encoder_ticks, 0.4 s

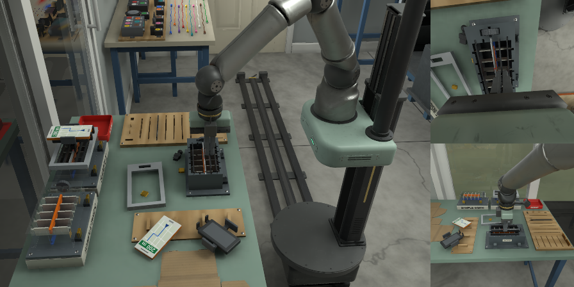R joints -42 32 -15 94 10 54 114, 505 286 939, 0 1 -100, -100 0 0, 2. Torso joints 487. Base. Camera 571 1276 1674, -7 -81 -58, -100 8 1
1567,2414,1882,3121,2159,2667,3349,2,487,0,0,2048

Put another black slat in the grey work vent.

1568,2418,1882,3121,2160,2663,3349,0,487,0,0,2048
